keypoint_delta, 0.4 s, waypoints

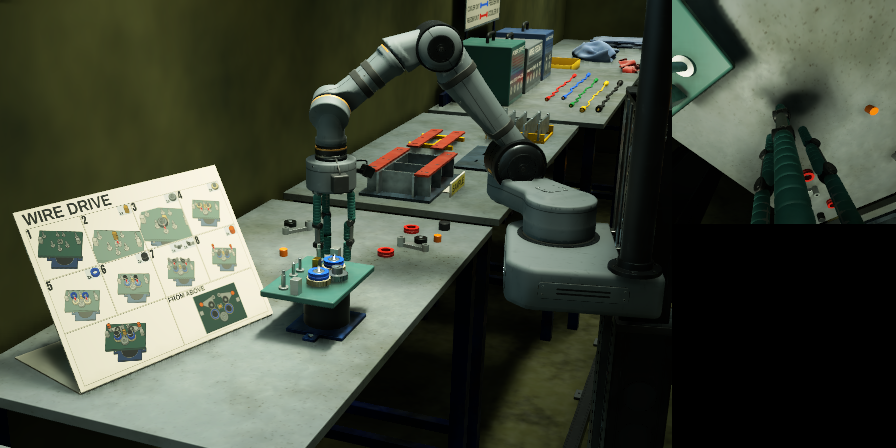R -5 637 1794, 1 100 1, -97 1 24, 48. Base. Camera 699, 0 31 95, 100 -1 0

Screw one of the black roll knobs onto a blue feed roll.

R501508500498500500498499500 B500500500
